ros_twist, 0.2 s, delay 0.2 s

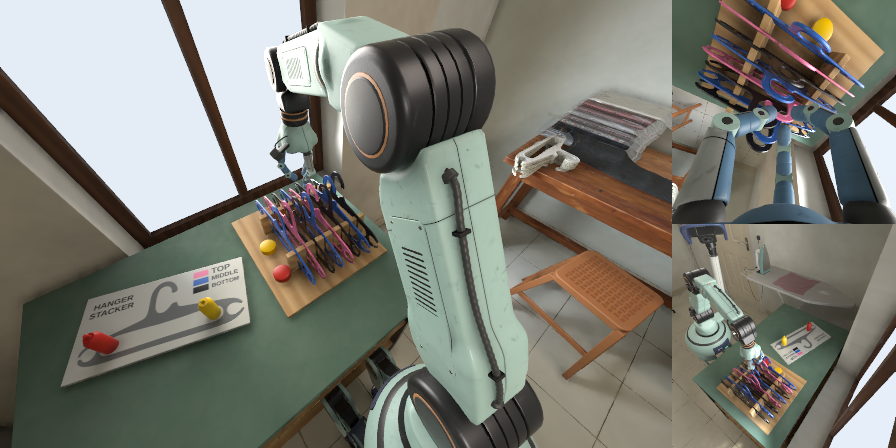R 516 -83 260, 0 1 -100, 100 1 0, 19, tips 0 -18 147, 16 9 146, -15 8 147. Base. Camera 40 163 668, 52 -40 -75, -61 -80 0

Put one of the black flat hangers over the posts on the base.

twist: {linear: {x: 0.009, y: -0.032, z: 0.004}, angular: {x: -0.06, y: 0.04, z: 1.84}}
gripper: {position: 0.019}
thumb: {thumb_x: 0.000, thumb_y: 0.000, thumb_z: 0.000}
index: {index_x: 0.000, index_y: 0.000, index_z: 0.000}
middle: {middle_x: 0.000, middle_y: 0.000, middle_z: 0.000}
cmd_vel: {linear: {x: 0.000, y: 0.000}, angular: {z: 0.00}}
